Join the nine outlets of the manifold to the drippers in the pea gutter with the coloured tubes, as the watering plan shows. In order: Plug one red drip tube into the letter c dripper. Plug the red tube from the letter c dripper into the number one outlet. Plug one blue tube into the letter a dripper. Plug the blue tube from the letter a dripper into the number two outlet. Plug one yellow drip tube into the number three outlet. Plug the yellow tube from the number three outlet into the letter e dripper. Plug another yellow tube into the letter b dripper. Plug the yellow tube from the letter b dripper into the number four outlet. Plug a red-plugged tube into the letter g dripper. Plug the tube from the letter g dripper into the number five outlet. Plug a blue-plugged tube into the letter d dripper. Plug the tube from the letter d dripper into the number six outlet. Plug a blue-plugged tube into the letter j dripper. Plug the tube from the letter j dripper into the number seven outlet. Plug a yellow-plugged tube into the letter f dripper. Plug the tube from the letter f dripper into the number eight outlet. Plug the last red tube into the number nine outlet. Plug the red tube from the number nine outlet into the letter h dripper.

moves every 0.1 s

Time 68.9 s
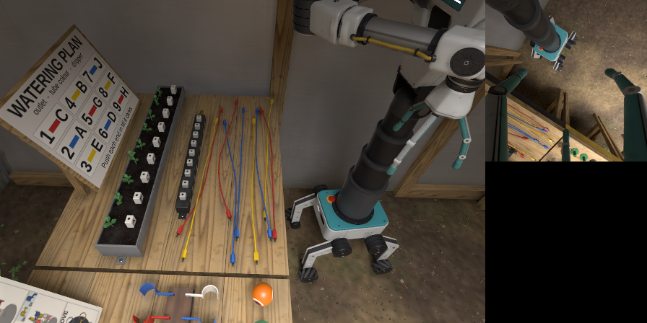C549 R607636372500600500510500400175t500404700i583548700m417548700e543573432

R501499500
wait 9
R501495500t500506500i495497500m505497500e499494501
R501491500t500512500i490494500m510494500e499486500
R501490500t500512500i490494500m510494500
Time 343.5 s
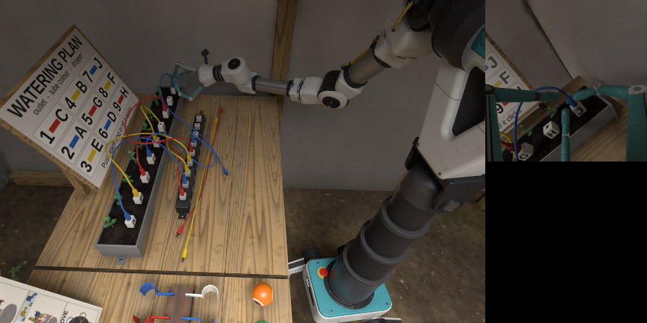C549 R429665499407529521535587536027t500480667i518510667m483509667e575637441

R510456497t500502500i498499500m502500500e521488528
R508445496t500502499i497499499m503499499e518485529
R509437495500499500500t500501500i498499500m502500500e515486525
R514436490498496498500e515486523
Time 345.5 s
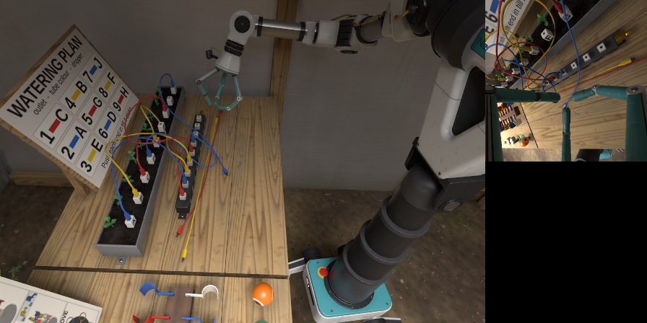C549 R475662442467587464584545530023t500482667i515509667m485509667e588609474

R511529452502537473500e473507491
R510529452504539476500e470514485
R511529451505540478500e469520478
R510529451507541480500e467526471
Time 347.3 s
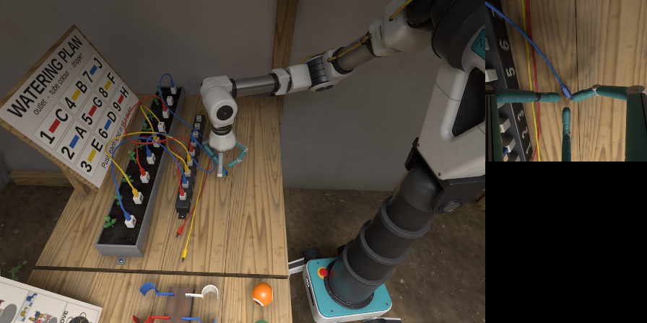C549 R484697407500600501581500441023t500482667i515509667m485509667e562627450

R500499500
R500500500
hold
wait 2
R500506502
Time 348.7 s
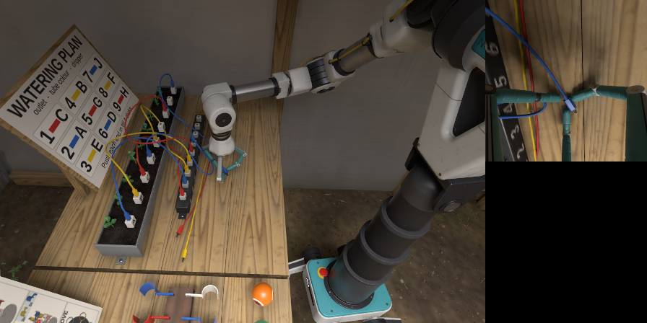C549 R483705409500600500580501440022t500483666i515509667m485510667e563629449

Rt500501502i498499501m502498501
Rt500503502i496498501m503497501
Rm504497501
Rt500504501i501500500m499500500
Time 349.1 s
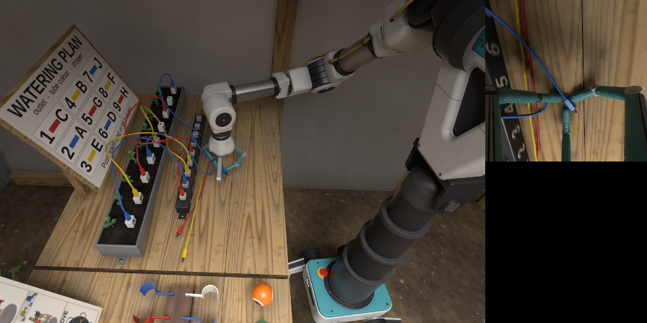C549 R483705409499600500580501440017t500485667i513508668m487507668e563628449

Rt500504501m499501500
Rt500500501i498499499m502499499
Rt500501499i495497498m505497498
Rt500501499i494496498m506496498
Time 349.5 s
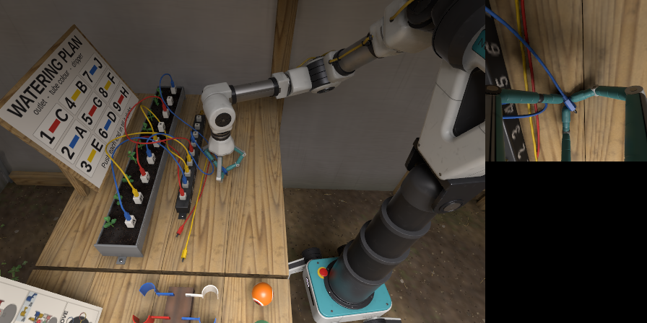C549 R483706409499600500580501440015t500487666i514508667m488507667e563629449

R503502499
R502498499
R502494499
R502488499
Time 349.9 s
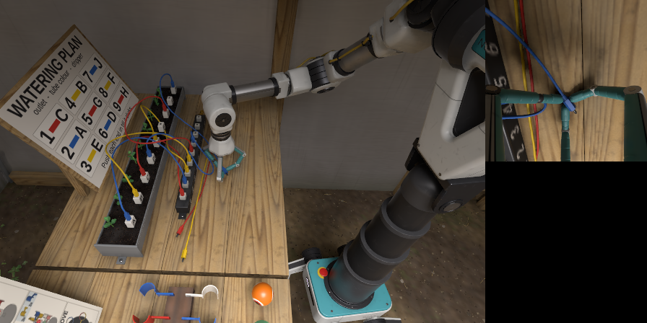C549 R483706409500600500580500440013t500488666i513507667m489505666e563628449

R502482499t500502500i494497498m504499499
R501476499
R501473499t500503499
R501478499
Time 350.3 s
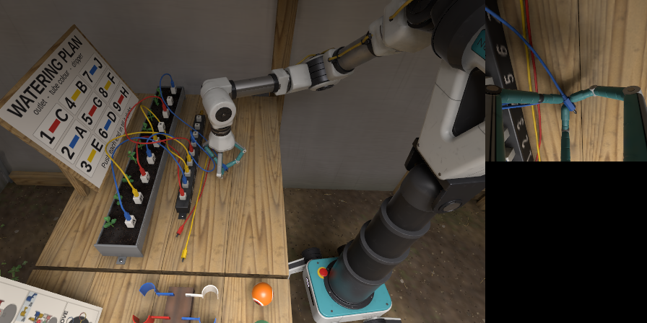C549 R483700409500600501580501440012t500488666i513507668m490504666e563627450

Ri494497497m504499498
hold
hold
hold
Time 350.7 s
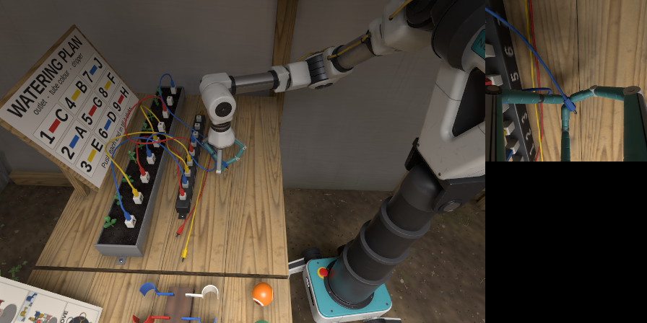C549 R483696409500600500580500440012t500488666i512507668m490504666e562626451

hold
R503489502499496503500t500505498i491495495m507498497
R506477506499491507500t500506497i489494494m508497496
R510463510498486512500m508497496e525483532
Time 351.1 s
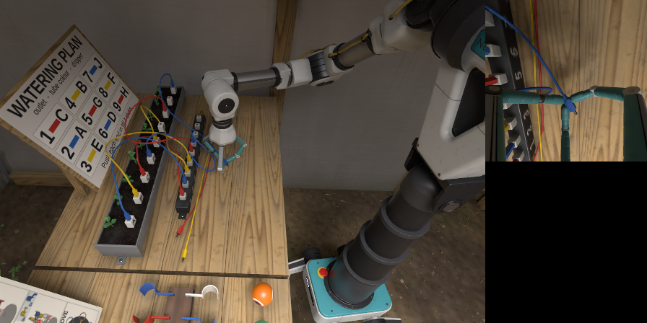C549 R484693410496600500583503444009t500490665i512508668m491503665e564625453

R513452512498481515500t500505497i489493494e533475540
R516443515498477518500e539465548
R517437516498474520500t500506498m508498497e544453553
R518433517497473521500e548442556
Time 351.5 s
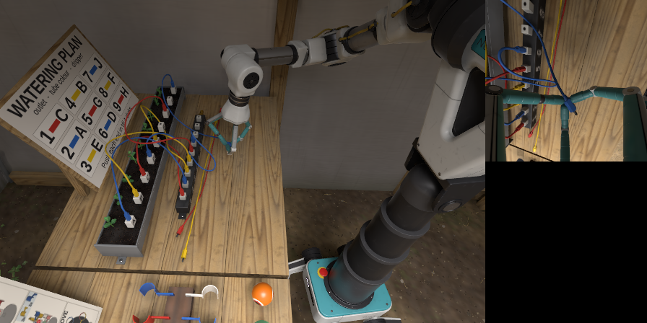C549 R487676415477597495592519465008t500491665i511508668m492502665e575616467

R519431517497472521500e553437552
R517431515497472521500e559450539
R515432515498472522500e563467523
R506435516500475523500e561486509
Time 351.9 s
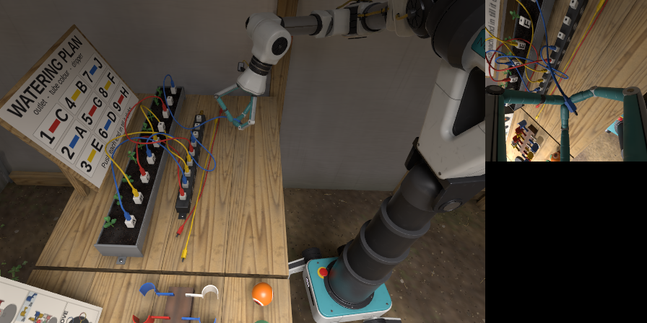C549 R491654419459589482591540492008t500491666i511508668m492502665e592600480

R494439521503478525500e554498500
R478445525506483528500e541507494
R464450528508486530500
R455453529509489532500
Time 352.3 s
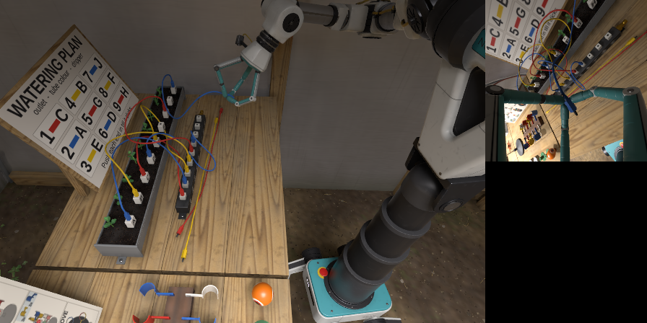C549 R482636427439575476575565512008t500491666i511508668m492502665e605600480

R451455530509490533500
R450455530509491534500
R450456529509491534500
R451460528509491533500
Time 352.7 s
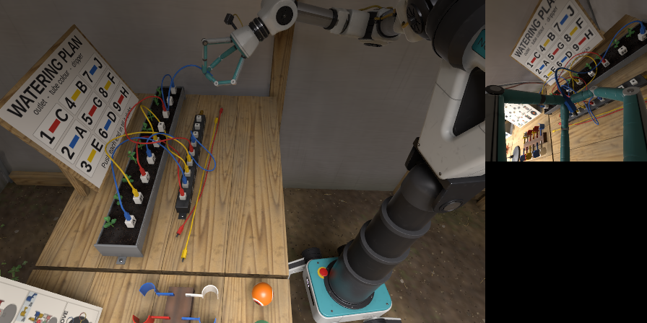C549 R465621436419552475546585526008t500491666i511508668m492502665e608604477

R454469526508492531500
R465498522507494526500
R477530517504497521500e505543467
R489561513502499516500e511560450
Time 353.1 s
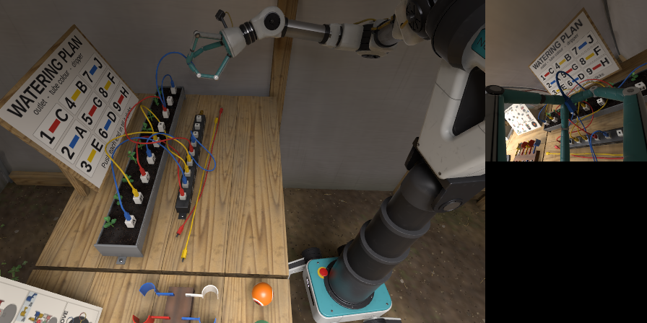C549 R454620443409531471521592535008t500491666i511508668m492502665e606612472

R496580509501501513500e510573430
R499589506501501511500e503579413
R500592503501501510500
R500589501500501509500
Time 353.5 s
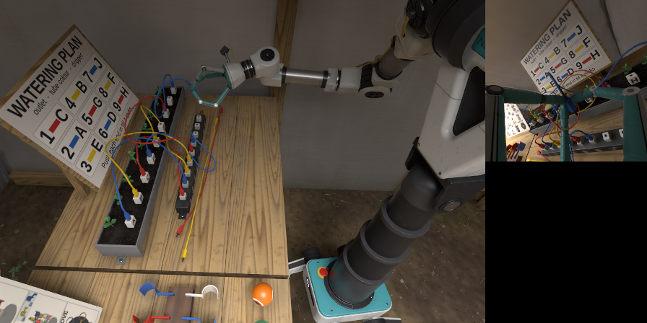C549 R453647447406521472510593535008t500491665i511508668m493502665e608634449

R500584500500501508500
R498574499500501507500
R496564498501500505500t500506497i488492493m508498497
R493550498
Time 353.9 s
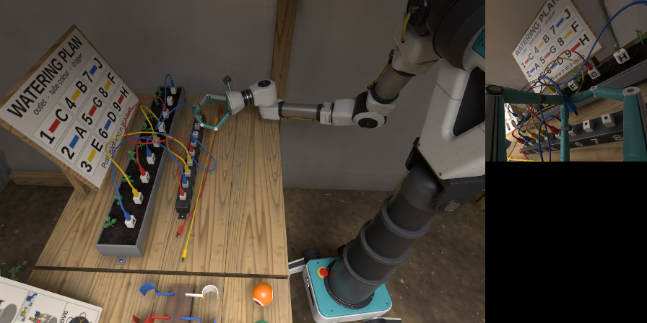C549 R452670447405513472503594534007t500491665i511509668m493502665e601646427

R493539497501500502500
R495524497
hold
R499503499
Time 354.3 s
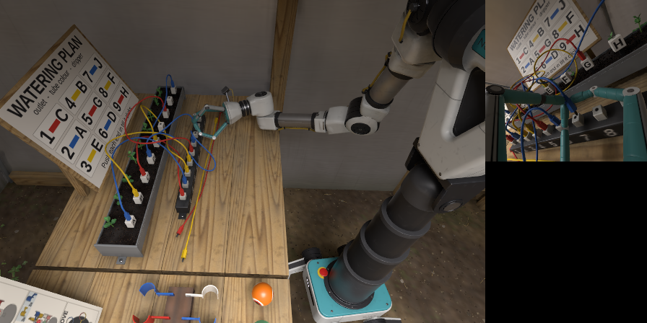C549 R450678446405512472502594535007t500492665i511509668m493501665e595648422

hold
hold
hold
R500499494500501501500
R499500489t500504498i490492494m506499497
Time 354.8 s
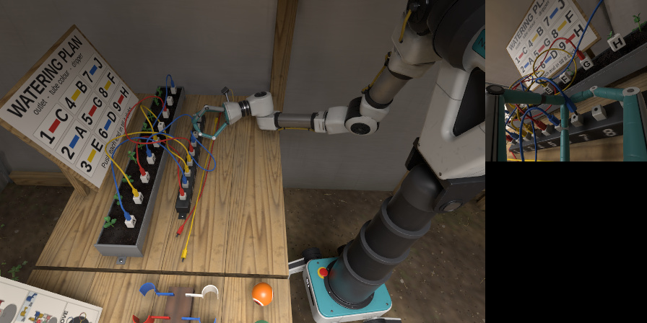C549 R449678446405512473502594535007t500492665i511509668m493501665e594648422

R498501488500500502500t500503499i491492495m505500498
R498502491i491493495
R498503495500500501500t500502499i492493495m504500499
R498504497i492494495m504501499
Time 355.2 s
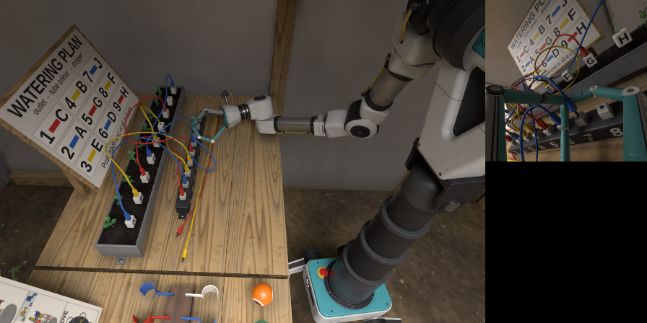C549 R448679443404511473501594535008t500491666i512508669m493501665e593649419

R498504497
R499504498m503501499
R500503498
R502502499
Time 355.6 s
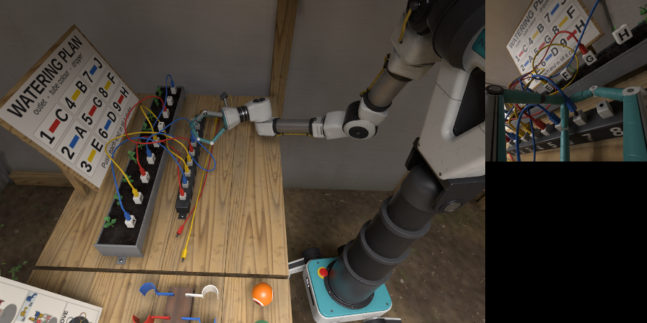C549 R448681443404511473501594535008t500491666i512508669m492502666e592649418

R503501499504500496500
R504500499507499492500t500502499
R505499499511499489500
R506499499512498488500i492495496
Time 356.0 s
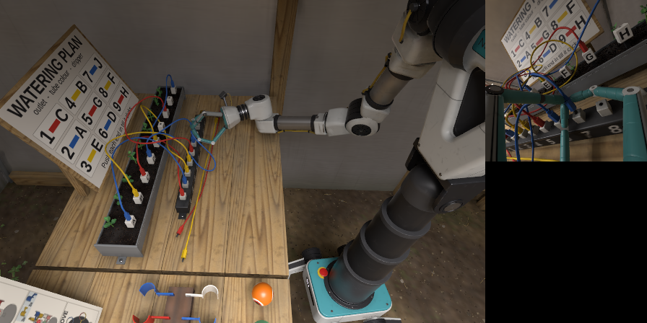C549 R448682443405518473506591540008t500491666i512508669m492502666e595648422

R507499499512498487500
R507499499512497488500
R506499500509498491500
hold
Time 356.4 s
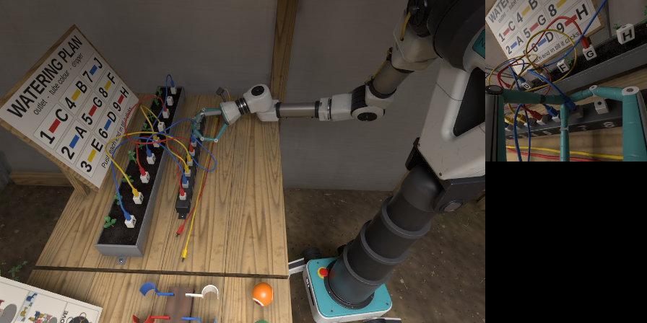C549 R450683443409534475517584551008t500491665i512508669m492501667e600643434

hold
hold
R501499499
Rt500501501i491496495
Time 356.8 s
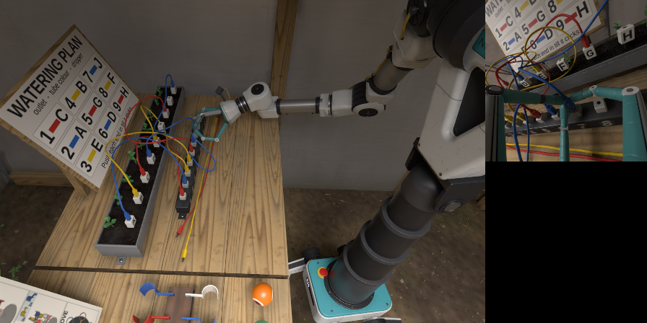C549 R450683443410536475518583553008t500491665i512508669m492501667e601642437

hold
hold
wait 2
R502500499t500502500i490495494m506500496
R501501499t500505497i486493490m510498493
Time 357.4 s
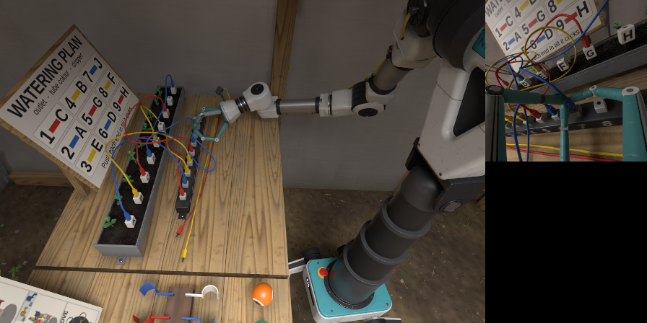C549 R450683443410536475518583553008t500491666i512508669m492501667e601642437

R501504499t500508496i483491488m513496491
R501505499
R502507499
R502509499m511498493
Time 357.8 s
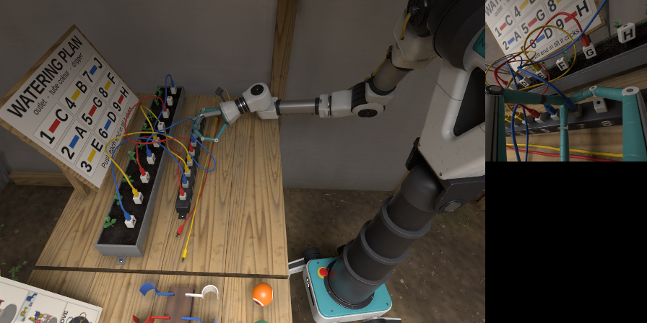C549 R450684443410536475518583553006t500492664i511508668m493500666e600643436

R503510500
R503510500
hold
R502506499
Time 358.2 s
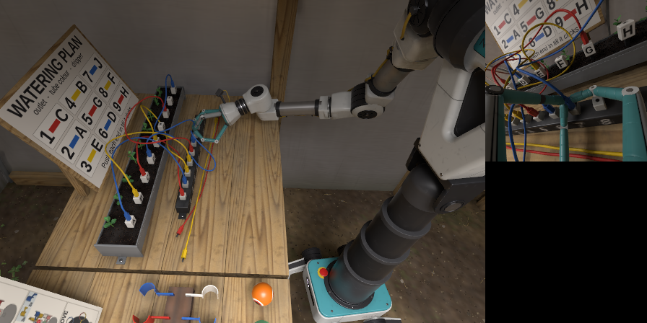C549 R450685443410536475518583553006t500491665i512507668m494499666e600643435

R501505498
R500505499
hold
R501505501
